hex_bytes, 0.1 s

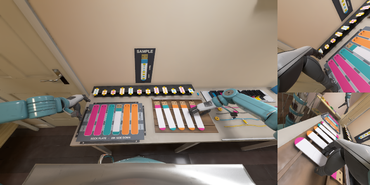R 414 603 306, 0 100 0, -100 0 6, 52, tips 15 13 125, 21 80 125, 4 80 125. L -311 466 269, 0 100 0, 0 0 -100, 96, tips 15 12 123, 21 -106 124, 4 -106 125. Base. Head 0 50. Camera 628, 0 77 64, 100 0 0

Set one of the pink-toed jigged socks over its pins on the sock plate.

80080080080080080089380083B8008007CB8008007CC800800800800800800800000800800800800800800800800800800800800800800
